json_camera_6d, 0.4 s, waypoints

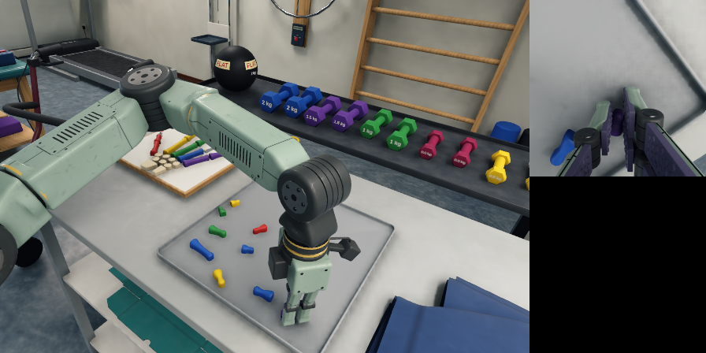R 48 217 557, -5 83 55, 22 55 -80, 9. Base. Camera 511, 5 -83 -55
{"arm": {"position": [0.048, 0.217, 0.557], "rotation": [0.973, -0.084, 0.214, 0.224, 0.550, -0.805], "gripper": 0.009}, "base": [0.000, 0.000, 0.000]}

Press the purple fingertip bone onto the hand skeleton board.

{"arm": {"position": [0.049, 0.202, 0.546], "rotation": [0.973, -0.084, 0.213, 0.224, 0.550, -0.805], "gripper": 0.000}, "base": [0.000, 0.000, 0.000]}
